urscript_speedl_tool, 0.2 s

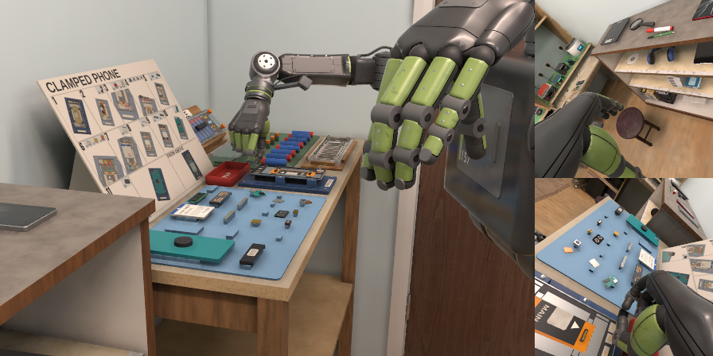R -22 334 1214, 1 100 -1, -32 -1 -95, 3, tips 18 33 106, 19 58 108, 7 44 65, -10 42 58, -22 41 52. L 127 111 429, 0 100 -1, 81 1 59, 96, tips 15 12 123, 21 -106 124, 4 -106 125, -13 -107 122, -28 -104 102. Base. Camera 388, 0 29 96, 100 -1 0

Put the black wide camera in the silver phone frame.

speedl(in_tool([-0.010, -0.039, 0.070, 0.00, 0.00, -0.02]), a=5) # right
rq_move(255) # right
set_thumb([0.000, 0.000, 0.000]) # right
set_index([0.000, 0.000, 0.000]) # right
set_middle([0.000, 0.000, 0.000]) # right
set_ring([0.000, 0.000, 0.000]) # right
set_little([0.000, 0.000, 0.000]) # right
speedl(in_tool([0.000, 0.000, 0.000, 0.00, 0.00, 0.00]), a=5) # left
rq_move(0) # left
set_thumb([0.000, 0.000, 0.000]) # left
set_index([0.000, 0.000, 0.000]) # left
set_middle([0.000, 0.000, 0.000]) # left
set_ring([0.000, 0.000, 0.000]) # left
set_little([0.000, 0.000, 0.000]) # left
set_base([0.000, 0.000, 0.00])
